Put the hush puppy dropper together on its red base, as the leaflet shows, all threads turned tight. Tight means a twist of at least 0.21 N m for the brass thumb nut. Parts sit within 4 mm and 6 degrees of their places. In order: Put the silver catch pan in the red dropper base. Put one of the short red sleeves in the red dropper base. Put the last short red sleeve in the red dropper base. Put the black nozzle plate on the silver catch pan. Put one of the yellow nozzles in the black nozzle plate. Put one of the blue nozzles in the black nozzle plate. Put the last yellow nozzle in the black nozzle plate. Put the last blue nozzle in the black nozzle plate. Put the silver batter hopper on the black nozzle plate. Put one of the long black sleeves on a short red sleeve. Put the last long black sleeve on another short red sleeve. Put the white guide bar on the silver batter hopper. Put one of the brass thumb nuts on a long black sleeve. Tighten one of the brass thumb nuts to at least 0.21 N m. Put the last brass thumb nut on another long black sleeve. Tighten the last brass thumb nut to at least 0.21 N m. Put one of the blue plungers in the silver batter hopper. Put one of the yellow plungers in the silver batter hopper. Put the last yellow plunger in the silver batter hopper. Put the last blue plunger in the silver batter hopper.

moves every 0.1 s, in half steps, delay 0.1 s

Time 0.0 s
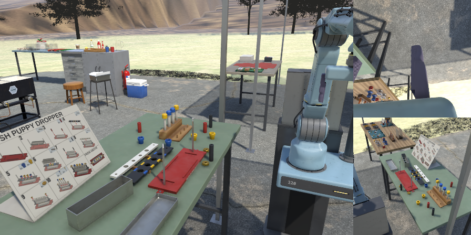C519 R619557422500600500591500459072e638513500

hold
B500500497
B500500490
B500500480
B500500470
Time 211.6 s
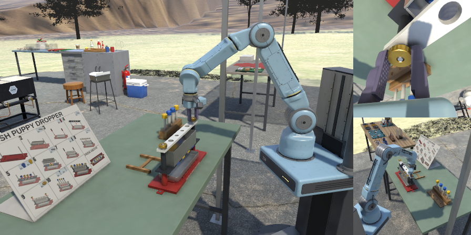C519 R515608537500600500408500461029e585517536

R498502514500610500500
R501502514500610500500
R504502514500610500500
R507502514500608500500
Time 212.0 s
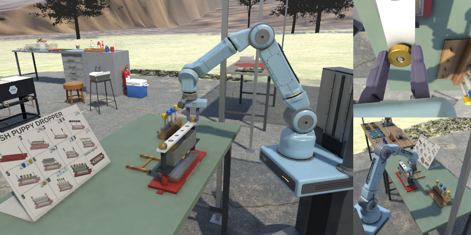C519 R515608540500600500410500543029e585517532

R508502509500592500500
R508502506501576498500
R506502502501544498500
R503502500500514500500e502498504
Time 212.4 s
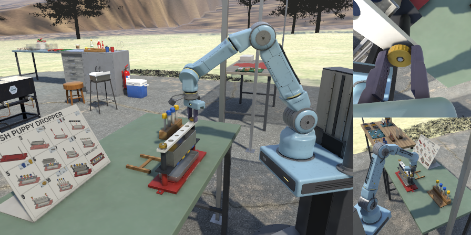C519 R516608542500600500445500583029e585517528

R503502500500502500500
hold
R502500501500500500514
R498500506
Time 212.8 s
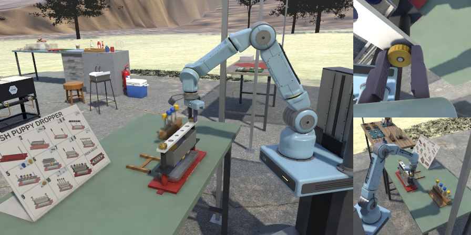C519 R516608542500600500446500584029e585517529

R494498510500496500500
R490498505500472500500
R490498497500444500500
R489500488500418500500
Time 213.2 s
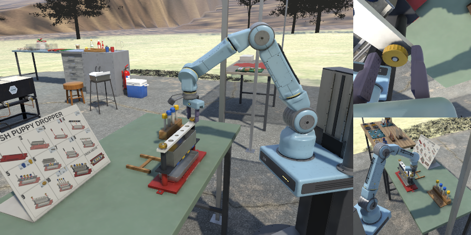C519 R514608543500600500430500571043e584518531

R490500484500400500500
R493500484500392500500
R497500482500390500500
R501500480500388500500
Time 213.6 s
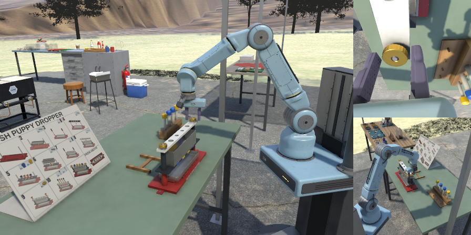C519 R513608539500600500400500500043e584518534

R504500480500390500500
R507500482500390500500
R511500483500390500500
R516500487500388500500e512496526
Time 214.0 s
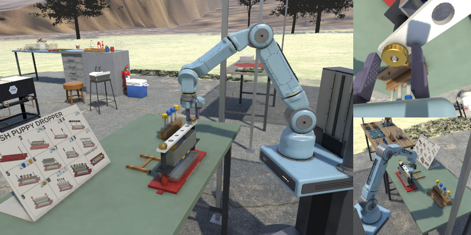C519 R514608535500600500433500425043e585517538

R518500491500390500500
R520500496500392500500
R521500497500390500500
R519500503500392500500
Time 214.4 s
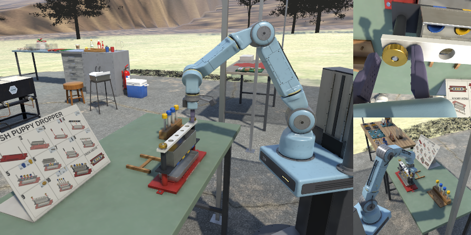C519 R518608534500600500510500401043e588516543

R518500507500392500500
R516500509500394500500
R515500513500396500500
R510500516500396500500
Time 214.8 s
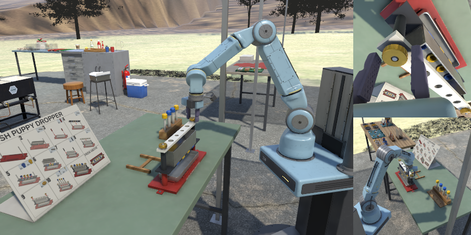C519 R522608536500600500579500439043e591515548

R507500516500396500500e506504536
R506500518500396500500
R502500520500396500500
R497500516498404499500
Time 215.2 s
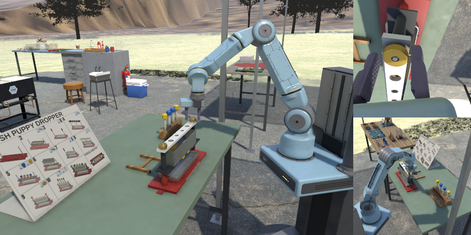C519 R523608539499600500600501504043e592516554

R494500516498418499500
R495500512500444500500
R497500503500474500500
hold
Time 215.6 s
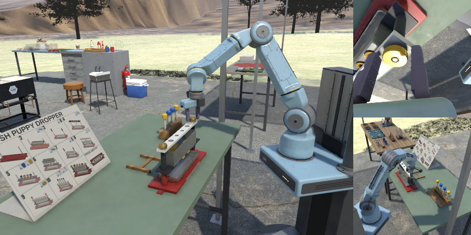C519 R522608542500600500584500555043e591518560

hold
hold
R495502496500500500477
R491504492500506500500
R494504492500530500500
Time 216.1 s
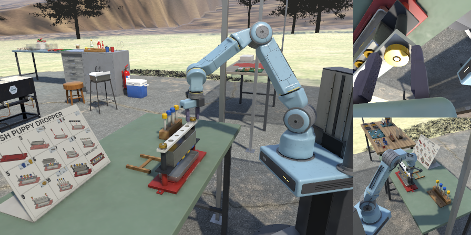C519 R521608541500600500585500553032e590519560

R499502492500558500500
R501500490500582500500
R499500489500596500500
R498502487502606501500
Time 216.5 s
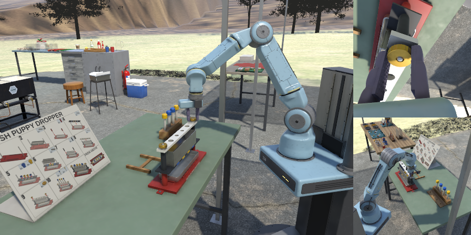C519 R522609539500600500600500499029e590517554

R495502488502606501500
R493502489500606500500e494498476
R491502492500606500500e491500479
R490502494500608500500e491500477
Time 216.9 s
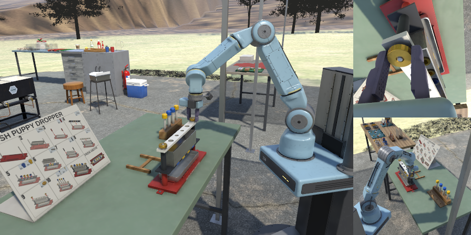C519 R520609536500600500570500428029e590516548

R488502495500608500500
R487502497501608498500
R487502500501608498500
R486502504500610500500
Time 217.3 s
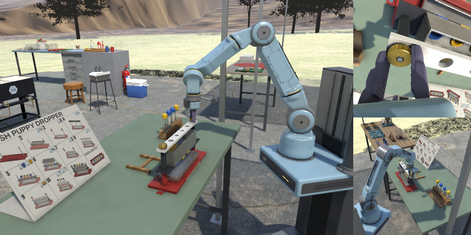C519 R518609535500600500494500400029e587516542

R488502505500610500500
R489502509500610500500
R491502511500608500500
R492502512500610500500
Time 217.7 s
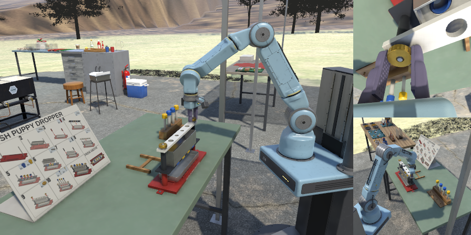C519 R515609537500600500422500437029e585517537

R497502513501610498500e494502485
R498502514501610498500e496502486
R501502514500610500500e499502483
R504502514500610500500e500500482
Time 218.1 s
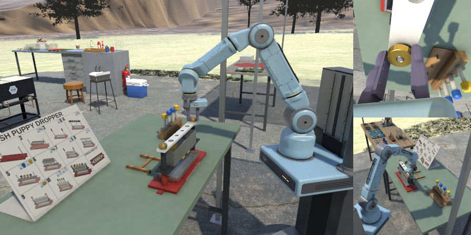C519 R514609540500600500401500515029e585517534

R508502512500612500500
R508502509500600500500
R508502506500580500500
R506500502500552500500
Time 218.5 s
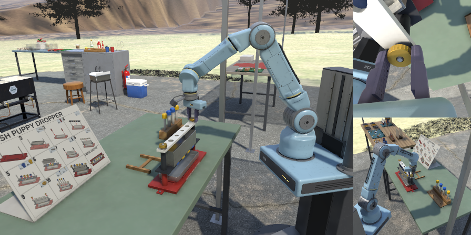C519 R516609542500600500438500578029e585517529

R504500501500522500500
hold
hold
R498498506500500500514
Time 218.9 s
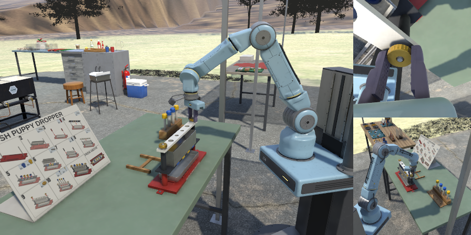C519 R516609542500600500446500584029e585517529

R494496510501494498500
R489496507500470500500
R488500495500442500500
R489500488500414500500
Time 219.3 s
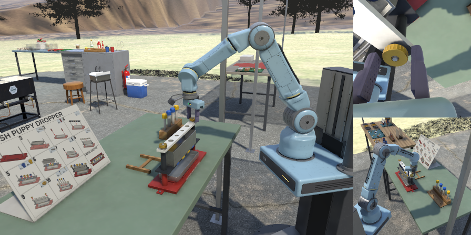C519 R514608543500600500429500570043e584518530

R492500485500398500500
R493500484500392500500
R496498480500390500500
R500500479500390500500
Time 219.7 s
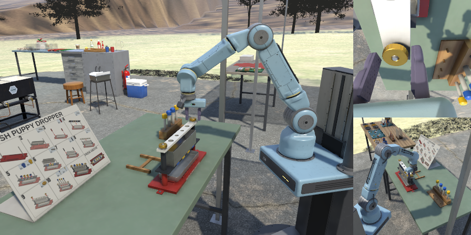C519 R513608539500600500400500497043e584518534

R506500481500390500500
R510500482500390500500e508496525
R513500485500390500500
R515500489500390500500
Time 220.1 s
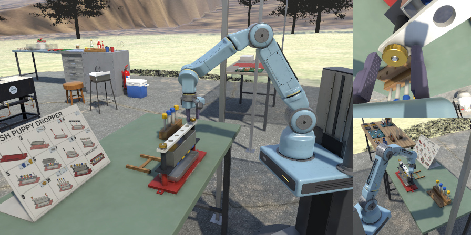C519 R514608535500600500428500431043e585517537

R518500489500390500500
R521500494500390500500
R521500500500390500500
R517500504500394500500
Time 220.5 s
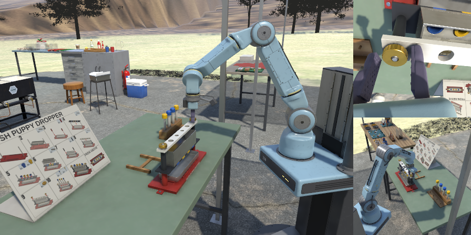C519 R519608534500600500513500401043e588516543

R518500507500394500500
R517500511500396500500
R512500513500396500500
R510500516500396500500e508504533
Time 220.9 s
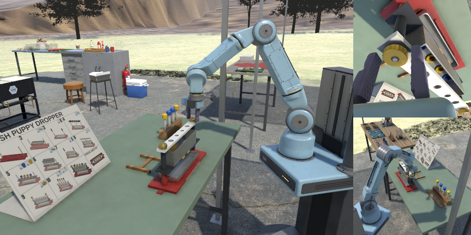C519 R522608536499600500581500441043e591515548

R509500518500396500500e507506538
R504500520500396500500
R500500518500396500500
R497500516500406500500
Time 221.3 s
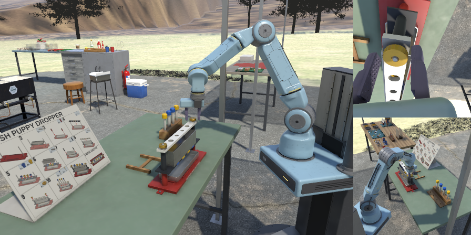C519 R523608540500600500599500517043e592517556

R496500515500420500500
R496500507500448500500
R497500503498478499500
hold
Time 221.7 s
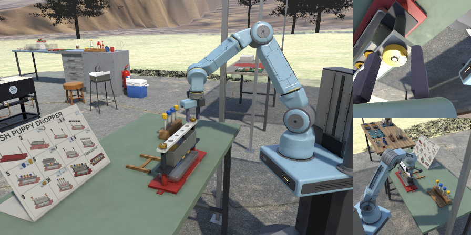C519 R522608542500600500584500554043e592518560

R500500500500500500500
R500500500500500500474
R497502497
R490504494
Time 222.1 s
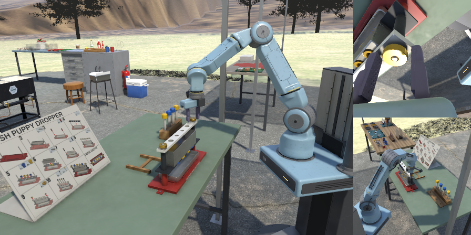C519 R522608542500600500584500555034e591518560

R491506492500518500500
R501506493500546500500
R502506491500574500500
R502506488501594498500
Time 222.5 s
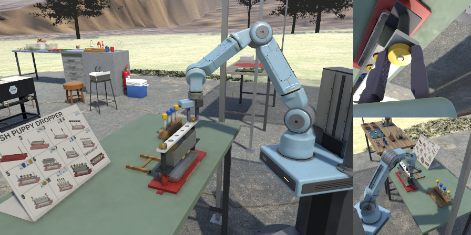C519 R521608540500600500597501526029e591517557

R498506487501606498500
R496506486500608500500
R493506489500608500500
R491506489500610500500e490500478
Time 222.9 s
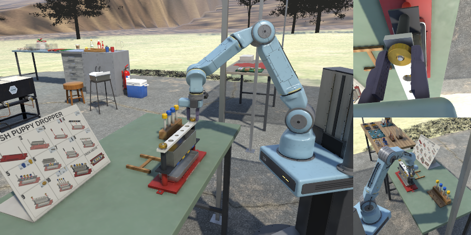C519 R521608537500600500586500449029e590516549

R489506491501610498500
R487506494501610498500
R487506497500610500500
R487506500500608500500
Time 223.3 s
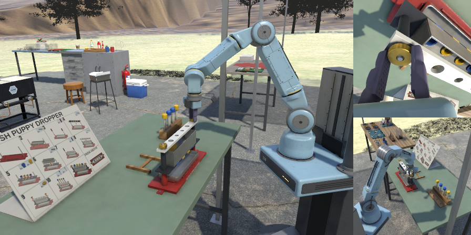C519 R519608536500600500522500403029e588516544

R485506503500610500500
R488506505500610500500
R488506508500610500500
R489506509500608500500
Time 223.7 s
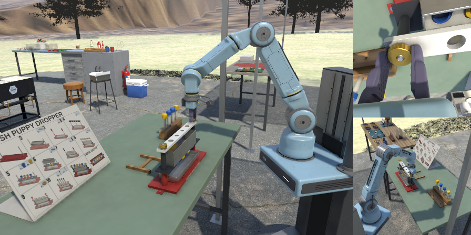C519 R516608536500600500445500417029e586517539

R492506512500610500500
R494506513500608500500e492504488
R498506512500586500500
R501506508500550500500
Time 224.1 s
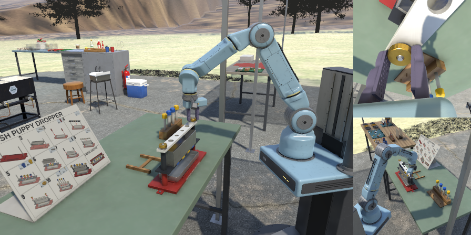C519 R514608538500600500403500476029e585517536

R500506506500526500500
R502506504500518500500
R502506504500518500500
R502506504500518500500
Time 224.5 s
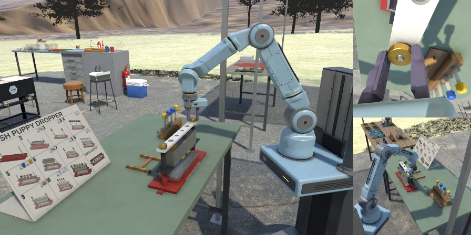C519 R514608539500600500400500492029e585517535

R502506504500526500500
R502506507500540500500
R502506507500550500500
R504506508500552500500
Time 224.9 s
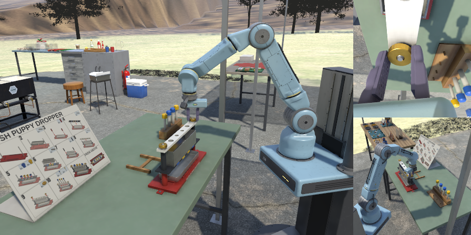C519 R514608539500600500401500514029e585517534

R505506507500552500500
R500500500500498500500
hold
hold
